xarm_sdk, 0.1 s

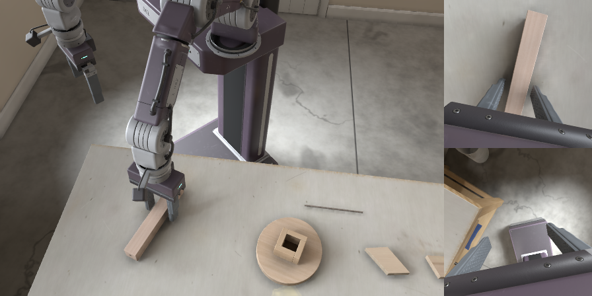R 432 49 106, 0 0 -100, 0 -100 0, 110. L 455 430 19, 5 2 -100, 44 -90 0, 52. Camera 627 891 861, -37 -49 -79, -80 60 0
right.set_servo_cartesian([431.9, 49.4, 105.6, 179.9, 0.1, 0.0])
right.set_gripper_position(850)
left.set_servo_cartesian([454.7, 430.3, 18.7, 180.0, -2.9, 25.9])
left.set_gripper_position(402)

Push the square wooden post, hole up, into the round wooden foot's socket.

right.set_servo_cartesian([432.2, 49.6, 105.5, 179.9, 0.1, 0.0])
left.set_servo_cartesian([463.0, 434.3, 18.2, 180.1, 5.7, 25.9])
